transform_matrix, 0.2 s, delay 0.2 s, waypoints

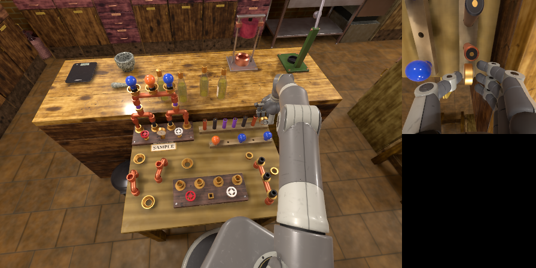R 792 246 84, 7 5 -100, 79 61 9, 30, tips 0 -28 176, 30 25 178, 0 26 178, -30 26 178. Base. Head 32 55. Camera 1 195 922, 48 30 -82, 53 -85 0
matrix: -0.609 0.790 0.071 0.792 0.793 0.607 0.055 0.246 0.000 0.090 -0.996 0.084; gripper: 0.030; thumb: 0.000 -0.028 0.176; index: 0.030 0.025 0.178; middle: 0.000 0.026 0.178; ring: -0.030 0.026 0.178
base: 0.000 0.000 0.000
head: 0.563 0.965

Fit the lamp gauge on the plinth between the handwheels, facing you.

matrix: -0.610 0.789 0.073 0.792 0.792 0.607 0.055 0.246 -0.001 0.092 -0.996 0.070; gripper: 0.029; middle: 0.000 0.025 0.178
head: 0.561 0.965
